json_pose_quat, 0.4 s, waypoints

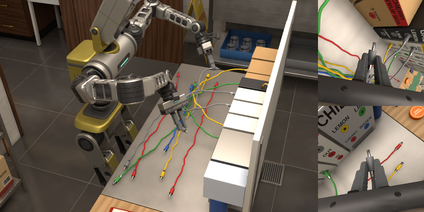R 413 -128 233, 48 -32 -82, -55 -83 0, 14. L 406 370 212, 50 -39 -77, 34 -73 59, 14. Base. Camera 812 -1283 1297, -31 72 -62, 93 36 -4
{"right": {"position": [0.413, -0.128, 0.233], "rotation": [0.087, 0.912, -0.275, 0.290], "gripper": 0.014}, "left": {"position": [0.406, 0.370, 0.212], "rotation": [0.268, 0.909, 0.247, 0.204], "gripper": 0.014}, "base": [0.000, 0.000, 0.000]}

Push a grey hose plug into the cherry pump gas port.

{"right": {"position": [0.476, -0.065, 0.225], "rotation": [0.015, 0.952, -0.045, 0.301], "gripper": 0.000}, "left": {"position": [0.486, 0.284, 0.101], "rotation": [0.373, 0.901, 0.087, 0.203], "gripper": 0.000}}
